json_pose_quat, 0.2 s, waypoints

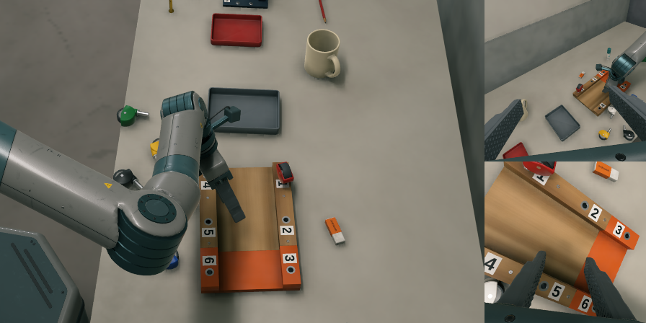R 548 -458 84, 18 -36 -91, -21 -92 32, 58. L 604 -12 538, 30 -78 -54, -93 -37 1, 128. Camera 52 -1121 1392, 36 46 -81, 81 -58 3
{"right": {"position": [0.548, -0.458, 0.084], "rotation": [0.175, 0.975, -0.087, 0.110], "gripper": 0.058}, "left": {"position": [0.604, -0.012, 0.538], "rotation": [0.273, 0.728, -0.492, 0.393], "gripper": 0.128}}

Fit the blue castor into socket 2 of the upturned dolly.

{"right": {"position": [0.451, -0.457, 0.066], "rotation": [0.114, 0.984, 0.017, -0.138]}, "left": {"position": [0.604, -0.013, 0.538], "rotation": [0.272, 0.727, -0.492, 0.394]}}
